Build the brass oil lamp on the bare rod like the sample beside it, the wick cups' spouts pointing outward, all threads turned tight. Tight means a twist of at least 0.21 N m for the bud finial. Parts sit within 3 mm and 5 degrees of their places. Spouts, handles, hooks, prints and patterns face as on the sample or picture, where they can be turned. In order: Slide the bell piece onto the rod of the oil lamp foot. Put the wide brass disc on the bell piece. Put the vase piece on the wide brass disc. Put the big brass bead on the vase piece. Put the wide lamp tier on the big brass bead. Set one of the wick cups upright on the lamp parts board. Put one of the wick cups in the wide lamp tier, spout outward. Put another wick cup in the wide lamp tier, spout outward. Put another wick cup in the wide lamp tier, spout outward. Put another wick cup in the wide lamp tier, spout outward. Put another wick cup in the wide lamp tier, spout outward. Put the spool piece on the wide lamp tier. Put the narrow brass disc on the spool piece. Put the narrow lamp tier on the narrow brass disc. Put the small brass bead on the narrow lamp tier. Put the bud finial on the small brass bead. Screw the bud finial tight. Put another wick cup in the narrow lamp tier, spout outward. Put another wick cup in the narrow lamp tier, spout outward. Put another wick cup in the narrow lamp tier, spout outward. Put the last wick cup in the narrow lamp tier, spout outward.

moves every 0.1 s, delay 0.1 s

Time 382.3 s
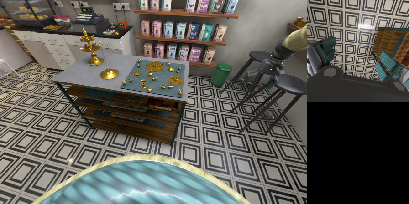C548 R656616390500600500408500539112e602498300

hold
B502500503
B509500512
B517500525
R499502504 B525501537
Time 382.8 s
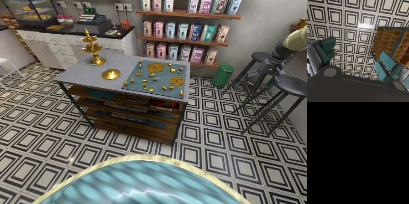C548 R656616390500600501408500539112e602498301

R498502504 B533501548
B540502556
R499500501 B545503564
R498500502 B549503571
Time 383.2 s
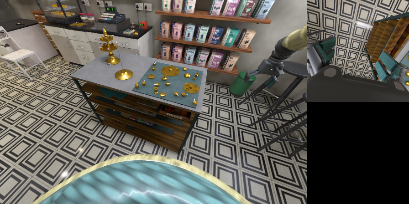C548 R656616390500600500408500539112e602498301

B552504574
B553504577
R498500501 B553504575
B552504573
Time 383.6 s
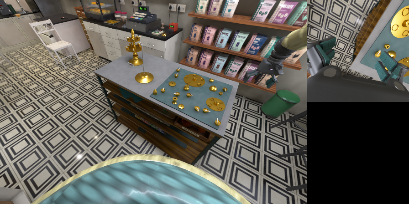C548 R655617390500600500408500539112e602498301

B549503569
B545503563
R500498498 B539502555
B532502545
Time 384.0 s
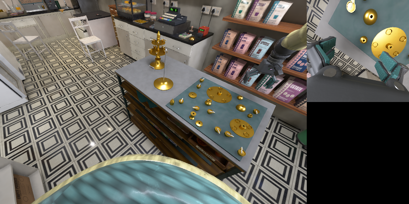C548 R656617390500600499408500539112e602498297

R500498497 B524501535
R500498498 B516501523
R501498497 B508501511
R501498496
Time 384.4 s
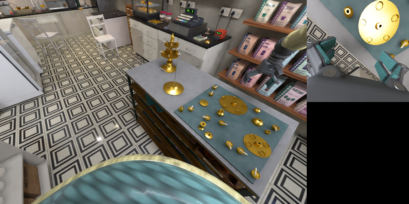C548 R656617390500600499408501539112e602498300

hold
R500499499
hold
hold
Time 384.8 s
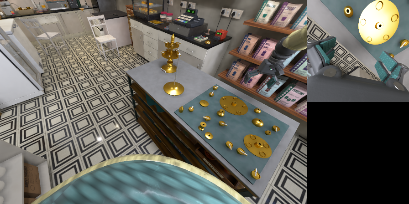C548 R656617390500600500408500539112e602498300

hold
hold
hold
hold
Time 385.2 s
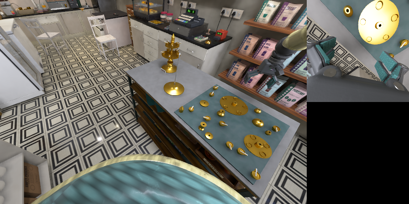C548 R656616390500600500408500539112e602498300

R500499500 B500500500
R500495500e500496500
R499489500e500489500
R499483500e500483500
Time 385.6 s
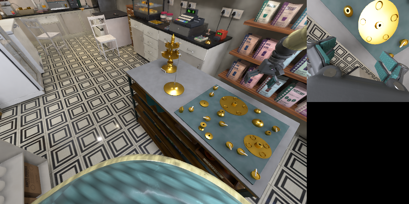C548 R656616390500600500408500539112e602497300

R499479500e500480500
R500475500e499477499
R500473500e499476499
R500474500e500477499
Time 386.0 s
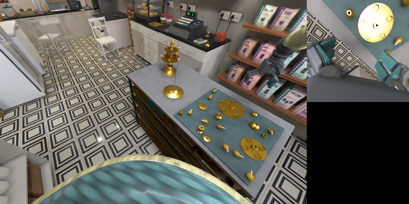C548 R656615390500600500408500539112e602497300

R499477500e500478499
R499479500e500479500
R500481500e500480501
R500480500e500480500
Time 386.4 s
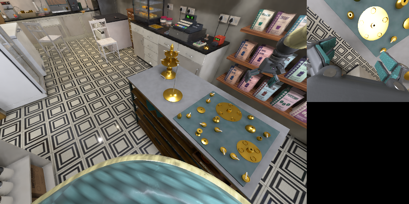C548 R656615390500600500408500539112e602497300

R500479500e500480500
R499478500e500479500
R499479500e500479500
R500480500e500479500
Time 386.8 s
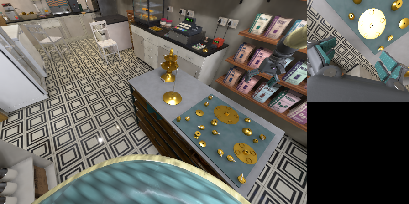C548 R656615390500600500408500539112e602498300

R500479499e500479500
R500479500e500479500
R499479500e500479500
R499480500e500479500
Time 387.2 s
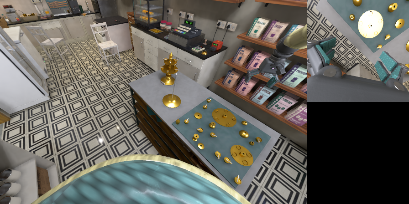C548 R656615390500600500408500539112e602497300

R499483500e501481501
R500489500e501486502
hold
hold
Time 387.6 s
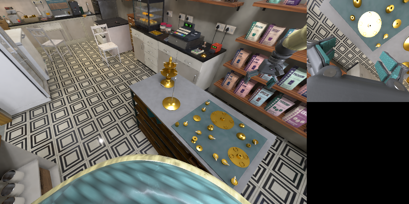C548 R656617390500600500408500539112e602498301

hold
hold
hold
R499502496501504500500
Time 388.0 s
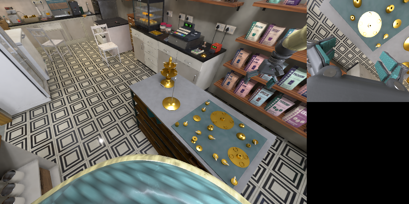C548 R656617390500600500408500539112e602498301

R499506493502510499500
R498509489505517499500
R497512486507523499500
R498514484508527499500
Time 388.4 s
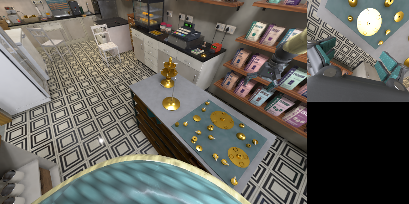C548 R656621385502600506420498560112e600494299

R498515484509529499500
R498515484509530500500
R498515484509530502500
R498515484510529502500
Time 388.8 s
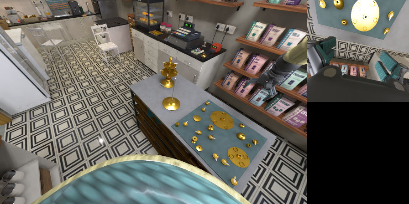C548 R655628378507598518453487588112e595490298

R498516484511529503460
R498515484511528504460
R499515484511528505460
R498515484511528506500
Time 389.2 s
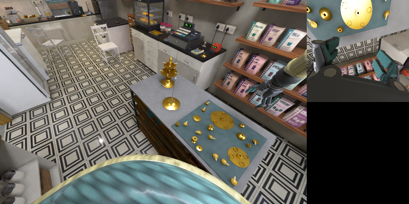C548 R655634372512595530495470595076e598488294

R498516484512527507500
R498515484512527507500
R499515484513527508500
R499515484513527509500
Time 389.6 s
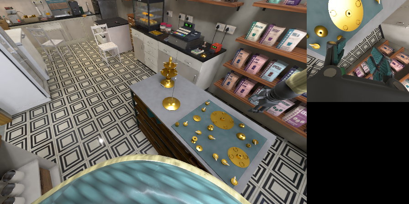C548 R654642364518589542542454578072e613488283

R499516483513526510500e562517455
R498516483513525511500e562523453
R498515484514525512500e559528454
R498515485515524512500e554532457
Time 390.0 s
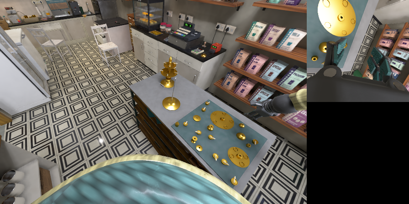C548 R653648357521583551571451550072e638497265

R498515485515524513500e548535460
R498516484515523514500e543537463
R498517483516522514500e538538466
R498518484516522515500e535541468
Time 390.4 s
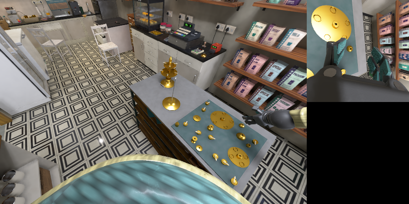C548 R653656350526574562593463506072e656513249

R498520484516522516500e531542471
R498522485516521516500e527542475
R497524485516519516500e527547472
R498527487514516515500e527555468
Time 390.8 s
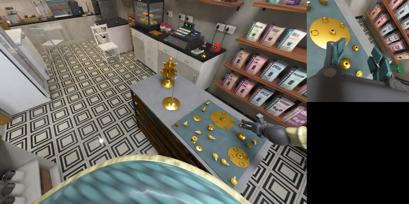C548 R652664344529566569595485474072e668531238

R499529488512512512500e523557471
R500527492507507507500e515543482
R499521498e507526496
R498512501e502512503
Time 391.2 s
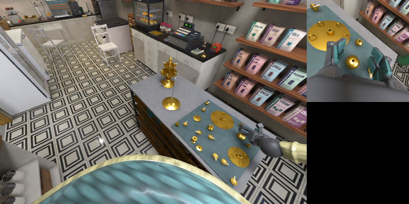C548 R652676341530562573592500462072e674549231

R498503501500500500500e501503500
hold
hold
R501506500
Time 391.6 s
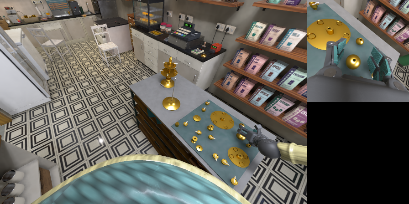C548 R652676341530562573592500462072e675550231

R501512501
R500517500
R499518499e501512508
R499516500e500510510
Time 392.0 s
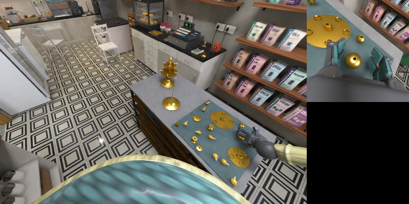C548 R652684341530562573592500462072e676555233

R499513501
R499511500
R500508499
R500504499
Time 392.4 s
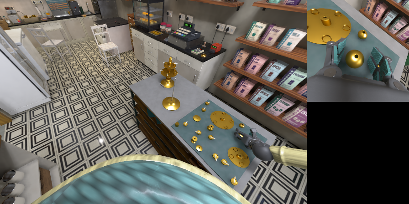C548 R652689341530562573592500462072e676558236

hold
hold
R499499500500500500460
R499499500500500500460
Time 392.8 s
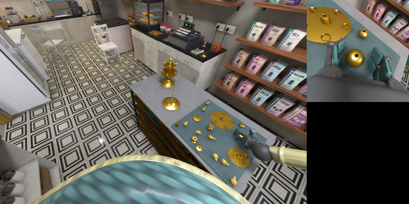C548 R652689341530562573592500462059e676559236

R499500500500500500460
R500500501500500500490
R500496501500500500490
R499489501500500500490
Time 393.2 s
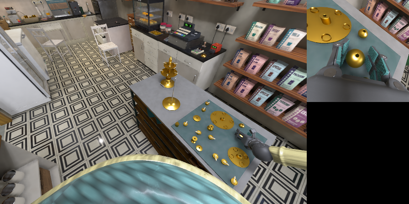C548 R652688341530562573592500462056e676558236

R494481504
R484475509
R473473515
R465476522e489481532
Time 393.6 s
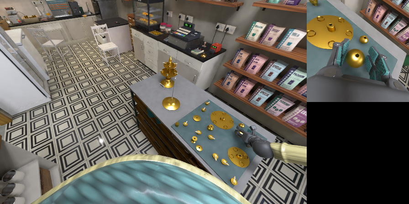C548 R647679344530562573592500462056e674552238

R459479526e485483542
R458482526e482486545
R457483525
R458483526
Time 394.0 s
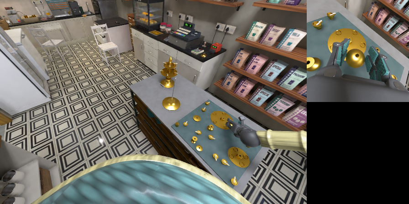C548 R629672355530562572592500462056e667545256

R458483526
R457484526
R457484526e475489540
R459483526e472487539
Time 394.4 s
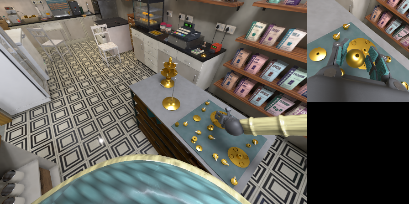C548 R611665367530562573592500462056e658541274

R459481526e473486535
R459479526501499500500e472486532
R461477526e472486529
R462477527
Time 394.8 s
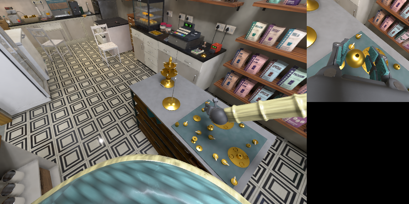C548 R592656380530561573593500462056e646535288

R463475527
R463474526
R464473526
R464472526e467481520
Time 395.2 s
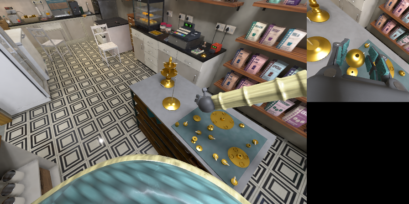C548 R578647390530562573593500462056e634528298

R466472525
R467474524
R473479520
R480484514
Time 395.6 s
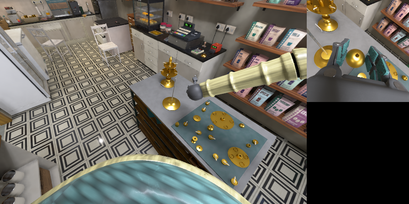C548 R564636400530562573592500462056e621521305

R489491507
R495495502
hold
hold
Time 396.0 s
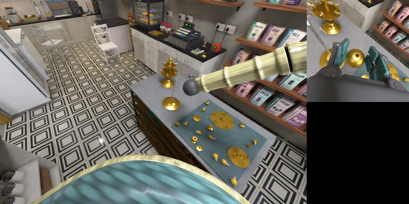C548 R561634402530561573593500462056e619520306

hold
R494498501
R487495502
R476491503
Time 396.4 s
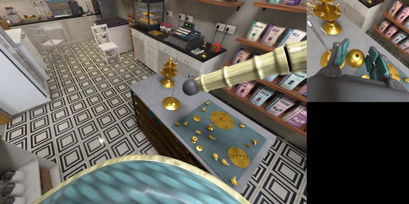C548 R558633403530561573593500462056e617520307

R467488505
R461486506
R458486506e467491514
R460486506
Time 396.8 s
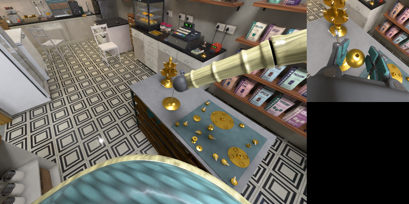C548 R543629405530561573593500462056e606517312

R464487506
R473490504500500500500
R483493502
R492496501
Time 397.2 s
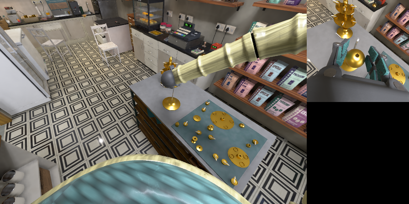C548 R532625407530562573592500462056e597516316

hold
hold
hold
R500492500
R501484502
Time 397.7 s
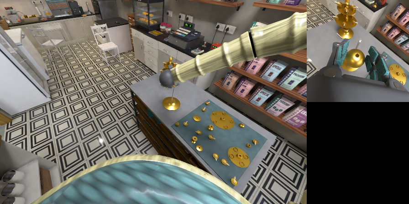C548 R531624407530562573593500462056e597515316

R502476505
R504474509
R507479517
R509488523
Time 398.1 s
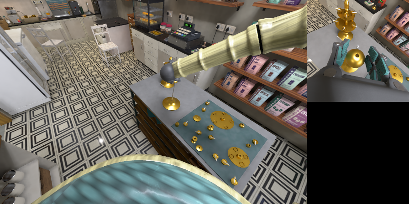C548 R533615411530562573592500462056e598511313

R510498524
R509503520
R505506512
R502508505
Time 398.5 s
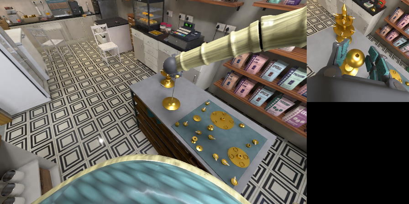C548 R536615420530562573592500462056e598514314

hold
R499502499
hold
hold
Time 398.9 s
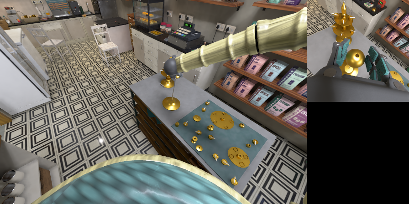C548 R537617421530562573592500462056e598515315

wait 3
R500501499
R500503498
R500504499
R499504500
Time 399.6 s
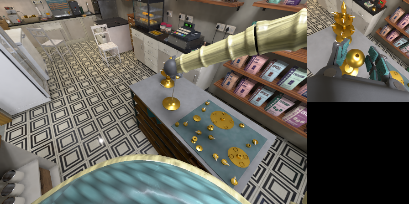C548 R537618421530562573592500462056e598516316

R499504500
R499503499
hold
hold
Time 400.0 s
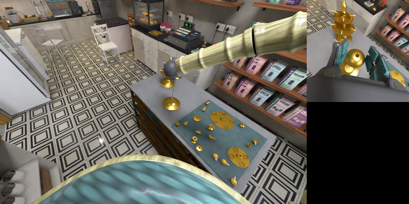C548 R537620421530562573592500462056e598517316

hold
hold
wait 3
R500505499
R500512499
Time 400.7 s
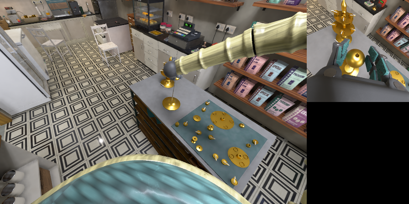C548 R537621421530562573592500462056e598518317

R499518499e496509507
R499522499e495511508
R500529499
R501536499
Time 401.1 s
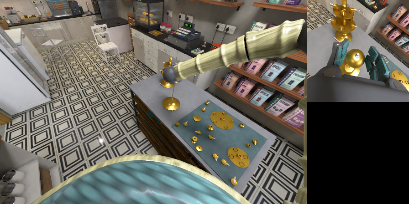C548 R537631421530562573592500462056e597523320

R500540500
R500540500
R500540499
R500540499e494527512
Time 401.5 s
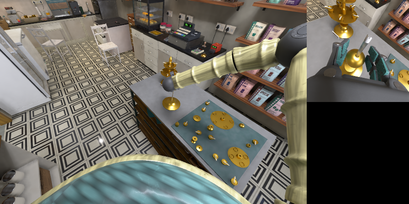C548 R537651421530561573592500462056e596536326

R500541499500500500500
R500540499
R500540499
R500539499
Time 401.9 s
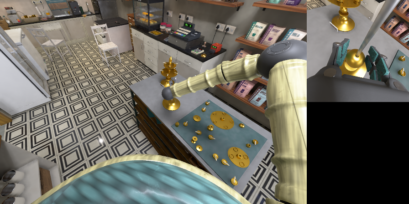C548 R537667421530562573592500462056e594549331

R500533499
R500526499e495519505
R500518499
R500511499
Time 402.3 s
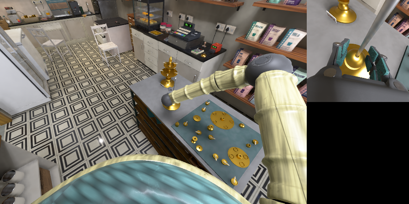C548 R537679421530561573592500462056e592558333

R500505499
hold
hold
hold
R500499500500500500515
